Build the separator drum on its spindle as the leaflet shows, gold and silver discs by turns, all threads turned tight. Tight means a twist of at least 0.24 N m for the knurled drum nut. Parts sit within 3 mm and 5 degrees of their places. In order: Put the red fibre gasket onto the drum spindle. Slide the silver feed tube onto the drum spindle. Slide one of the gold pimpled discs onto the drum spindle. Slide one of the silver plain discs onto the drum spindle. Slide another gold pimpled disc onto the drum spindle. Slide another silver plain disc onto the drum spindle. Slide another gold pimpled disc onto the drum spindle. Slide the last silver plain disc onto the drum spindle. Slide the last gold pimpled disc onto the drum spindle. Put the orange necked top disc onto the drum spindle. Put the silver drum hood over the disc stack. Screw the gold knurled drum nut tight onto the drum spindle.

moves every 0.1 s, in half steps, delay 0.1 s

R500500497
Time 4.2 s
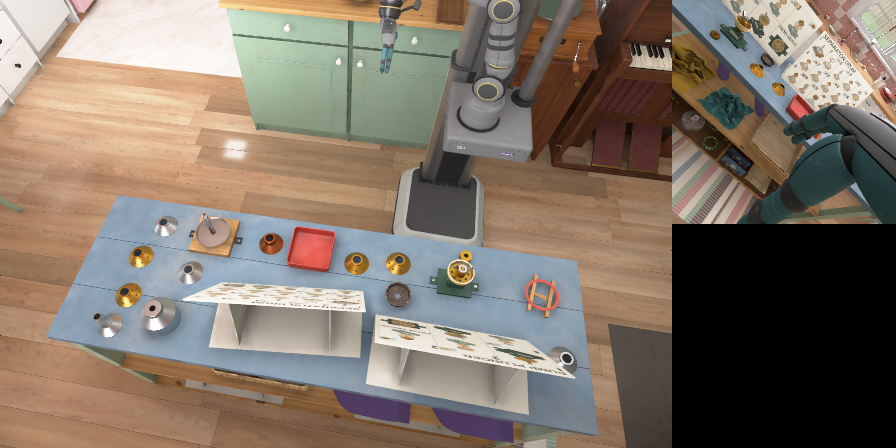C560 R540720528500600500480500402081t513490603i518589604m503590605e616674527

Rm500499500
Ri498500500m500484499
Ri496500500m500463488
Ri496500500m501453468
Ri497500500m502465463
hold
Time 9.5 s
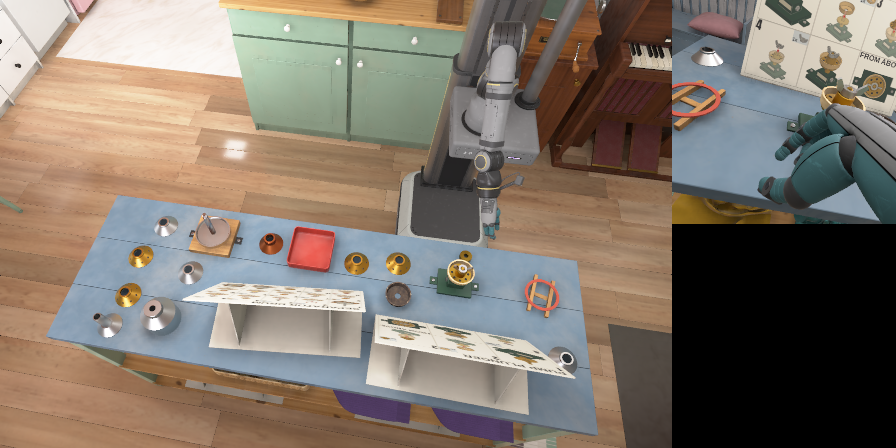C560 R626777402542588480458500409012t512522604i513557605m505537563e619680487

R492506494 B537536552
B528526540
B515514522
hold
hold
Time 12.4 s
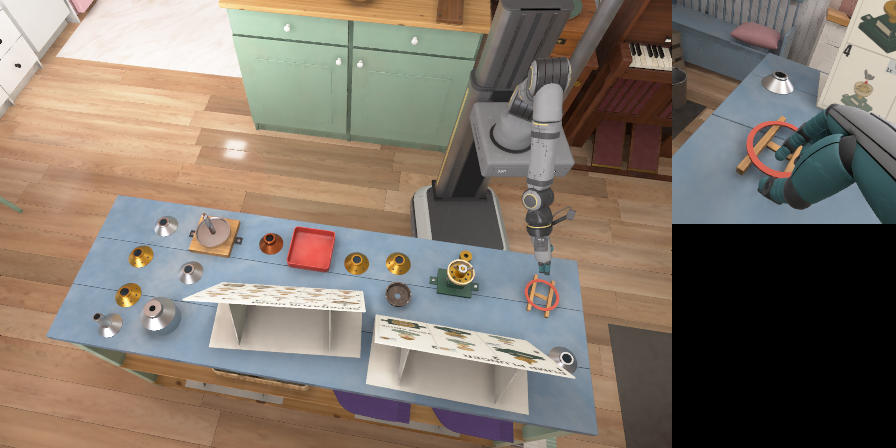C560 R653783381544588484465500406012t512522604i513557605m505537563e637685465

B506557445
B506555448
B505546456
B503531470
R494502498 B501514486
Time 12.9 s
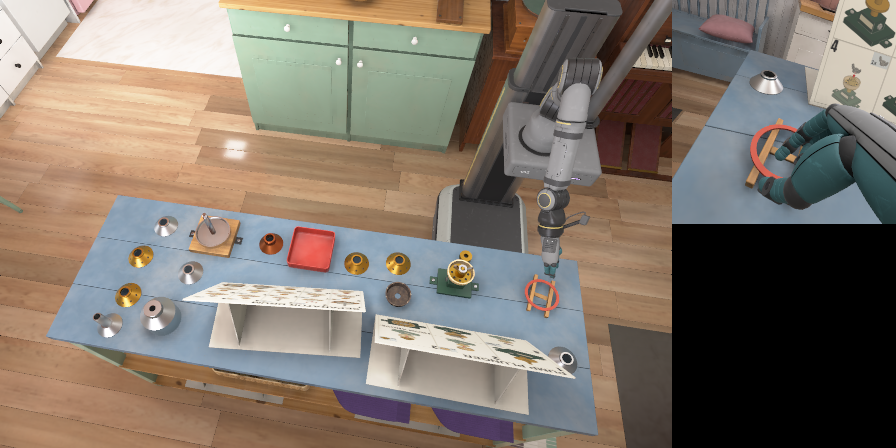C560 R657783378541589477451500413012t512522604i513557605m505537563e653686463

hold
hold
hold
hold
hold
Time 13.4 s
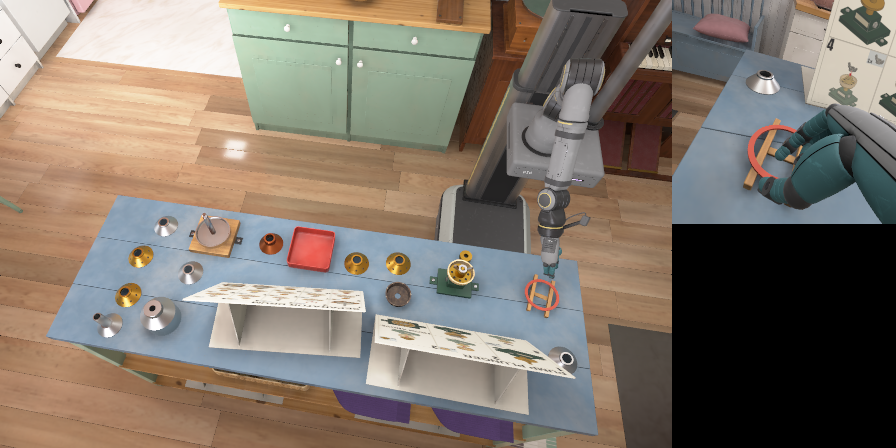C560 R656783378541588477450500413012t512522604i513557605m505537563e654686463

R498506496
R493518492500498500500
R488534486500496500500
R482548481500494500500
R484554479500494500500
R485552483
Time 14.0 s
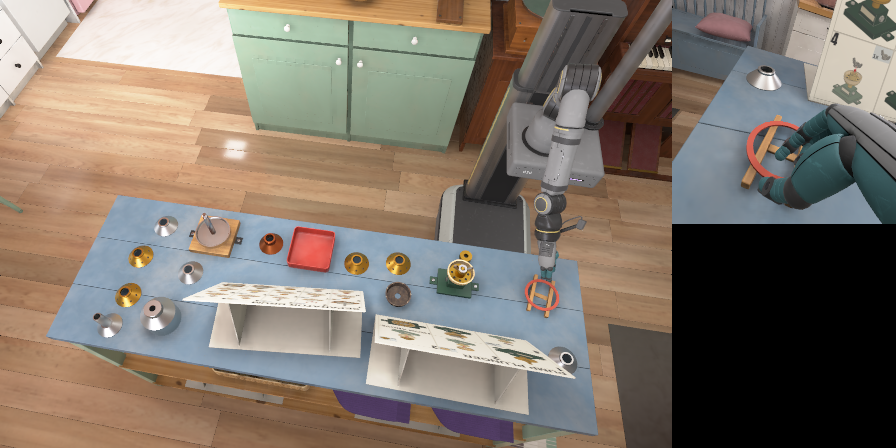C560 R655787376541588478452500412012t512522604i513557605m505537563e652688461

R490546490
R495532493
hold
hold
hold
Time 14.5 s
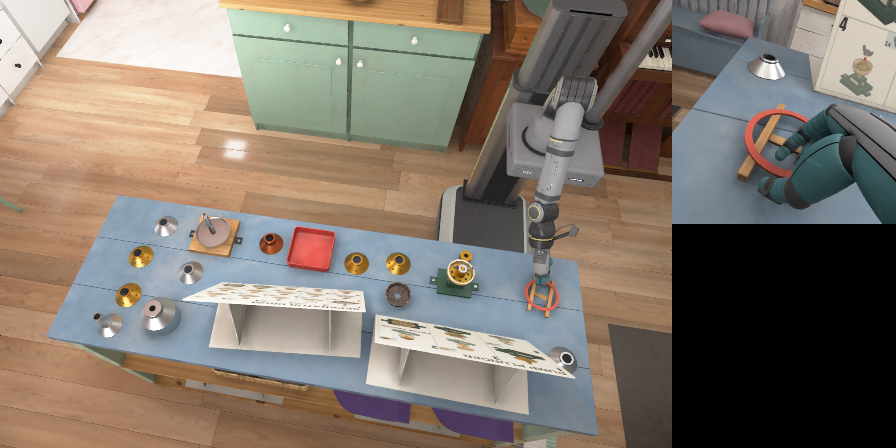C560 R654793375541588478453500412012t512522604i513557605m505537563e650693456

hold
hold
hold
R498504496
R500506497
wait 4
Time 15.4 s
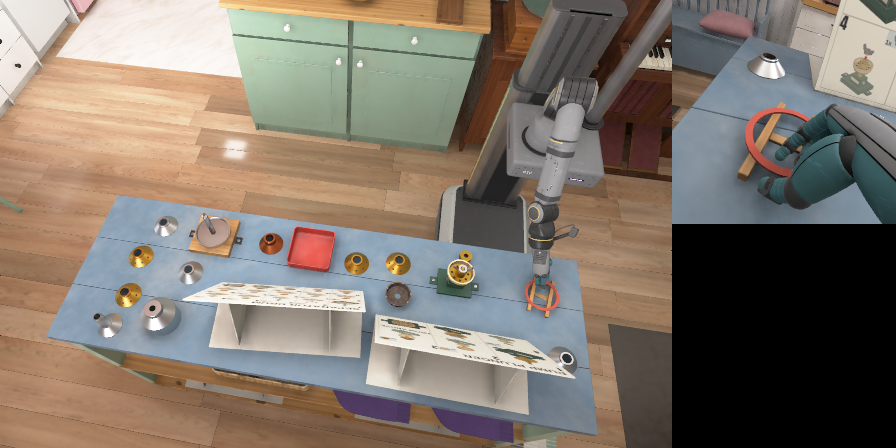C560 R654794375541588478453500412012t512522604i513557605m505537563e651693455

R498500496
hold
R497500497
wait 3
Rt500502500i500499500
Rt500504500i500497500
Rt500504500
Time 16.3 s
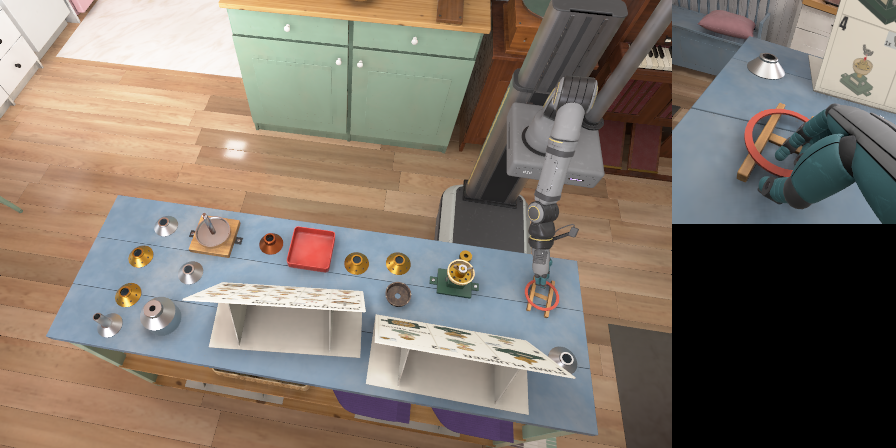C560 R654793375541588478453500412010t513524604i513556605m505537563e650693455

Rt500504500i500497500
Rt500503500i500497500
Rt500503500i500497500
Rt500503500i500497500
Rt500503500i500496500
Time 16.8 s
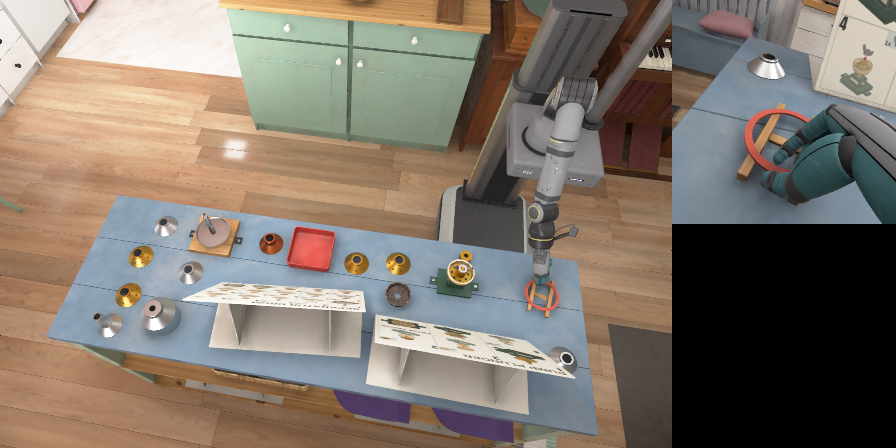C560 R653793375541588478453500412003t513528604i513552605m505537563e650693455

Rt500503500
Rt500503500i501496500
Rt500504500i501496500
Rt500501499i500498499
Rt501505498i501494498m500500498
Rm500500497
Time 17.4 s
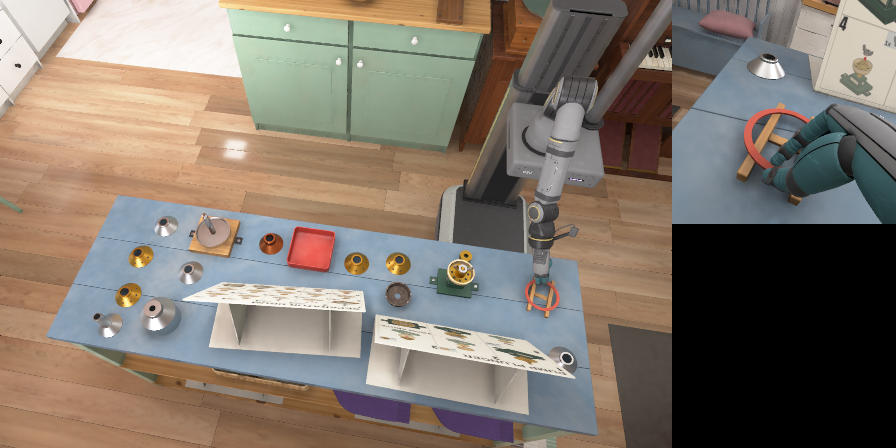C560 R653793375541588478453500412000t513531604i514548605m505537563e650693455

Rt501507498
Rt500506498m500500497
hold
Rt500504499m500500497
Rt500502499i500497499
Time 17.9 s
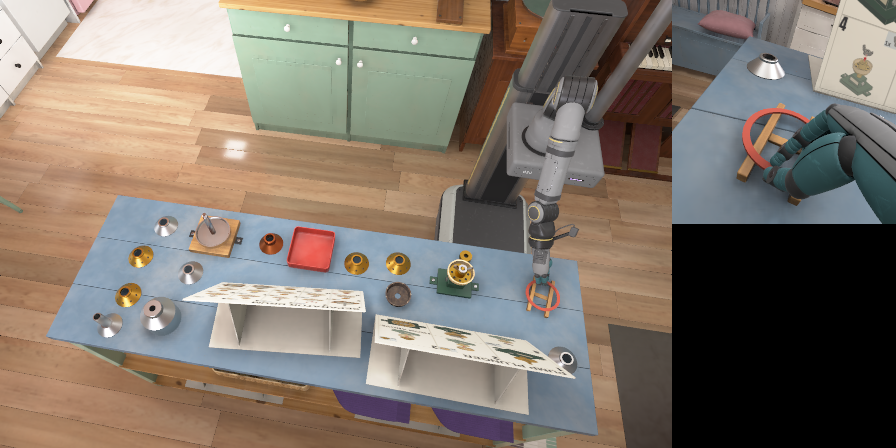C560 R653793375541588478453500412000t513532604i514547605m505537558e650693456

hold
Rt500503499
R500500497i500498499
R498490499
R502474504500498500500
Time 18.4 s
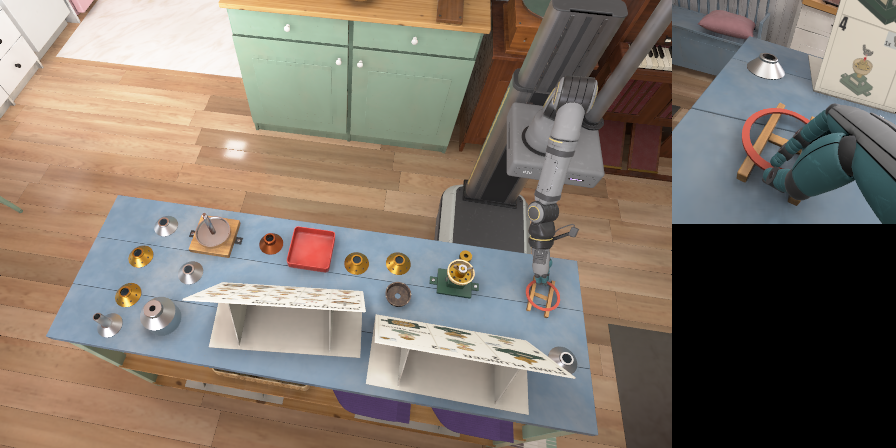C560 R654793375541588478453500412000t513532604i514547605m505537557e650693456

R506454521500492500500e485466557
R514440537501486498500i500499500m500500501e472460583
R518438548501482498500
R518442548503482500500t499501501i500499501m500500506
R518446545502482501500i500498501e475472588
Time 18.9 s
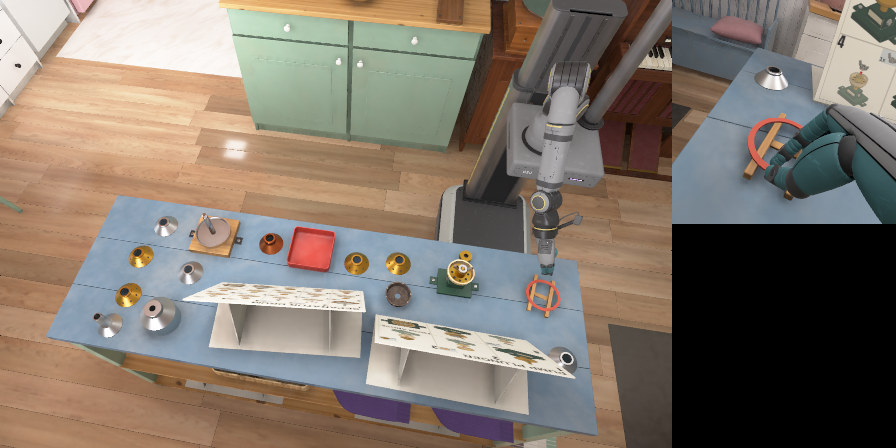C560 R656783381543588482460501408000t513534603i514546605m505537559e645688467

R516448544502484501500i500497500e516460572
R520436555500480500500i500498499m500500501
R525430564503478500500t501505498i501494498m500500499
R521444553t501507498i501493498m500500497
R512468533504488498500t501504499i501496499
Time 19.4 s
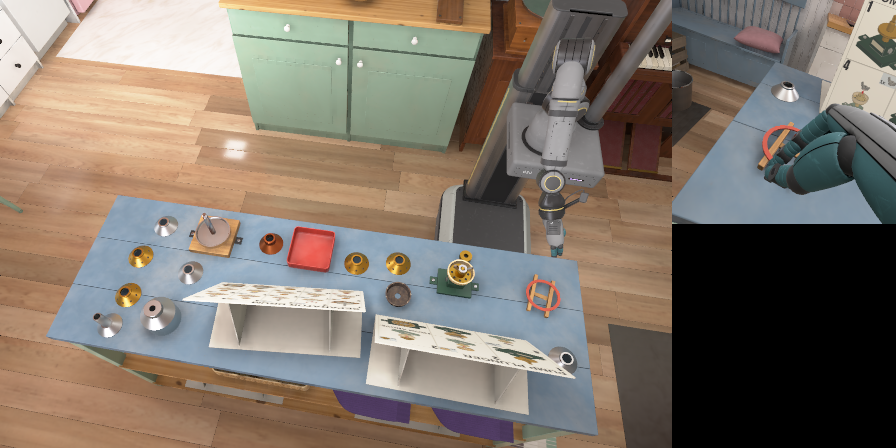C560 R660772390544589486470500405000t513535604i514544605m505537562e650681477

R504488514m500500497
R499498502m500500497
Rt500504499
hold
hold
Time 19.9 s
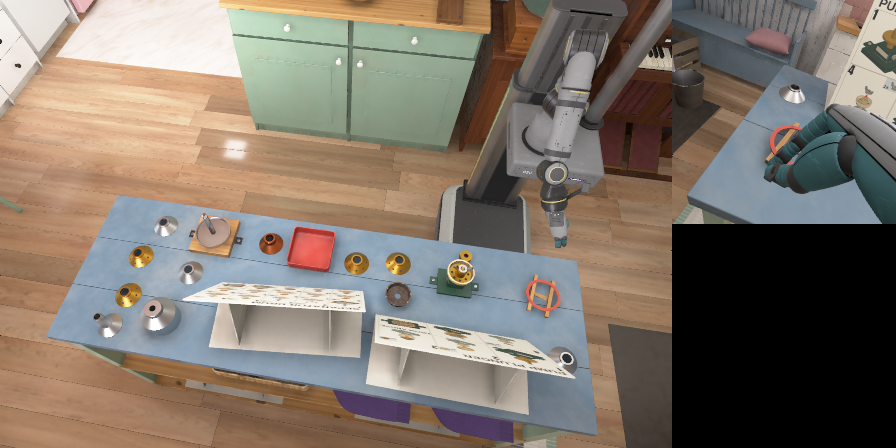C560 R661769394545588489473501404000t513535604i514544605m505537557e657678480

R493512484t500502499i500498499
R485524470t500496499i499504500m500500502
R476538453t500490500i499510500m500500504
R469548439498500499500t500488500i499512500m500500505
R464554430m500500503
R464558427497500500500
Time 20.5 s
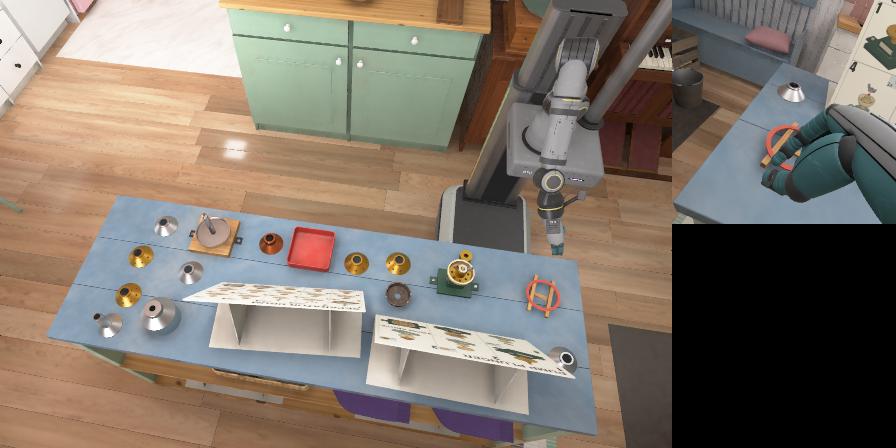C560 R658775388546588489473501404007t513525604i513553605m505537562e648683473

R466552434
R473544445
R482530462
hold
hold
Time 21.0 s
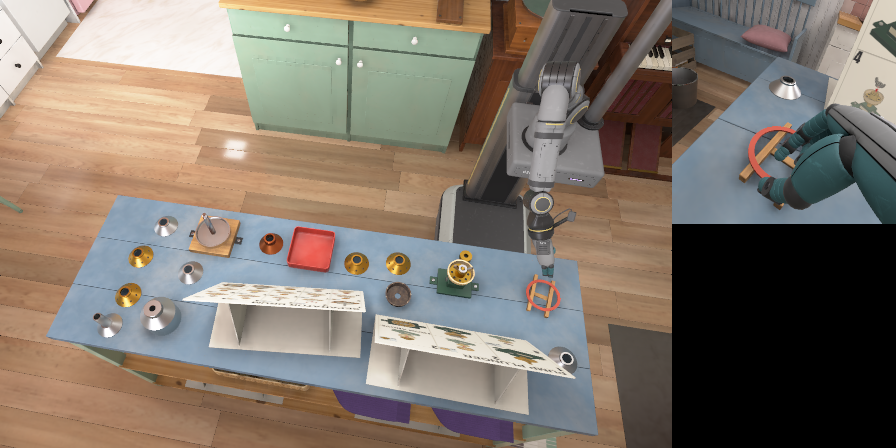C560 R653783378546588488474501404012t513522604i513556605m505537562e642691465

hold
R497502495
hold
R497504495
R496516492
R496530489500502500500
R494544485
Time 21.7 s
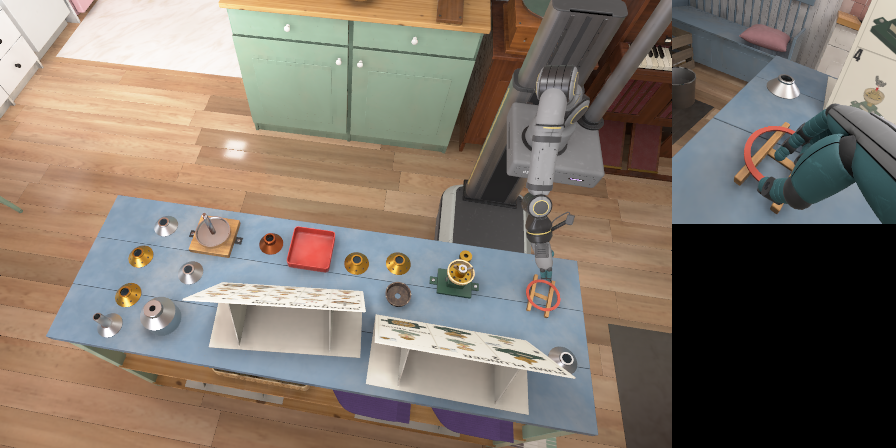C560 R652784377545588488473500404012t513522604i513556605m505537562e640693464

R494548485
R496546486
R498540490
R498528493
hold
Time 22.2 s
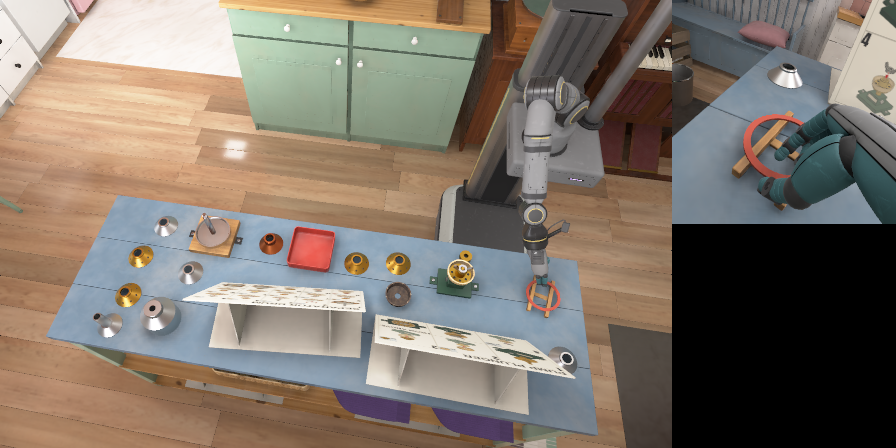C560 R652792375545588487473500404012t513522604i513556605m505537562e634700463

hold
hold
hold
R498506496
hold
R498506496
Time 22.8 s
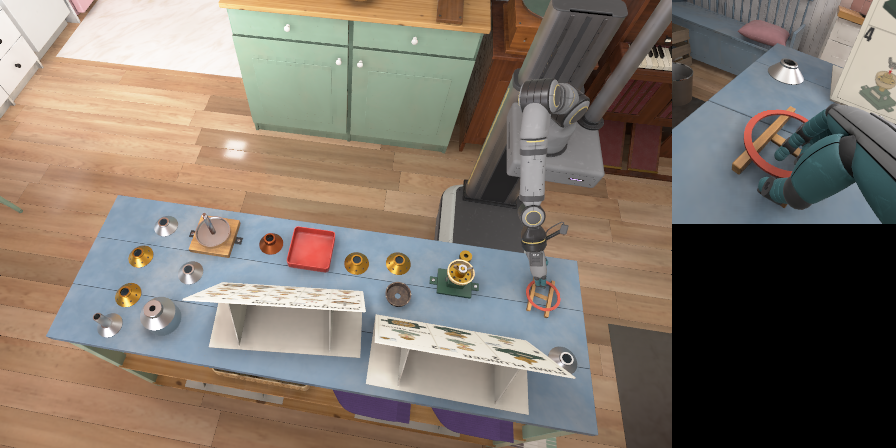C560 R652793375545588487473500404012t513522604i513556605m505537562e633701463

hold
hold
hold
Rt500505500i500496500
hold
Ri500495500
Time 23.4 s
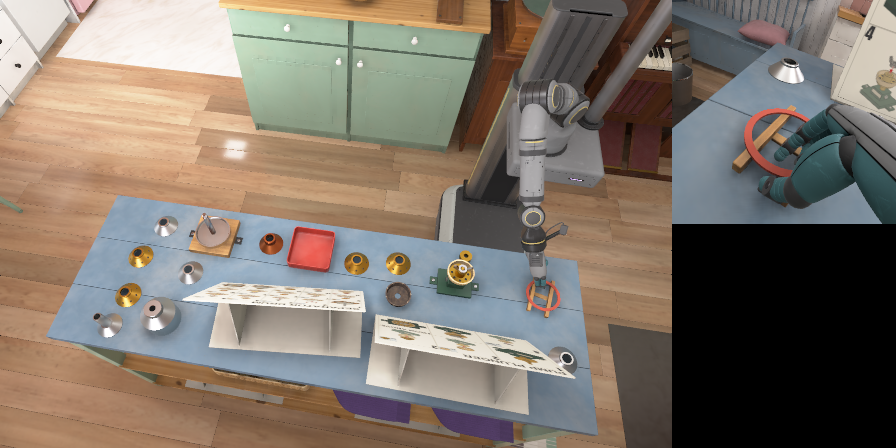C560 R652794375545588487473500404008t513525604i513554605m505537562e632701463

Rt500504500i500495500
Ri500495500
Rt500503500i501495500
Rt500504500i501495500
Ri501495500
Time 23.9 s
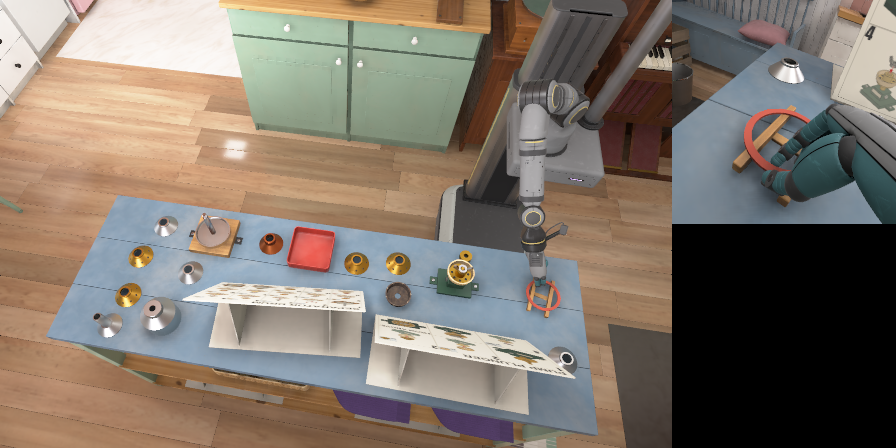C560 R652794375545588487473500404000t513529604i514547606m505537562e632701463

Rt500501500i500497499
Rt501505498i501494497m500500499
Rt501506498i501493497m500500497
Rt501508498i501493498
Rm500500497
Rm500500497
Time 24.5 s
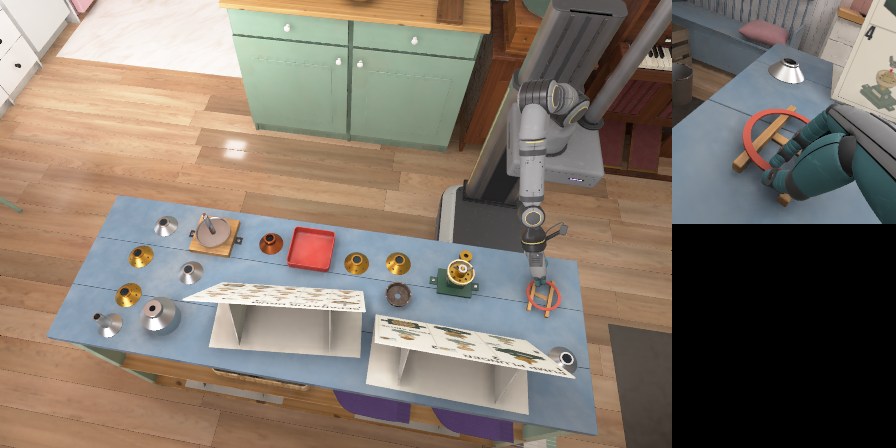C560 R652794375545588487473500404000t513530604i514546606m505537559e632701463

Rt500507498
hold
Ri501492497m500500497
R500496497
R498484499
R506466502500494500500
R514448511502484501500i501495498m500501500
